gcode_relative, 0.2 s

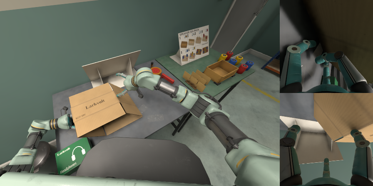R 582 129 177, 45 53 -72, -41 84 37, 142, tips 0 -82 146, 60 46 148, -70 41 147. L 413 363 45, 41 -89 -22, 36 -6 93, 52, tips 0 -23 117, 33 -21 147, -34 -20 147. Base. Head 3 50. Camera 102 6 687, 64 3 -77, 5 -100 0

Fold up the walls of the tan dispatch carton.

T2 G91 G1 X-0.2 Y3.4 Z4.3 A-2.6 B3.6 C0.7 S53.2
T2 M100 (index) 2.0 1.3 0.0
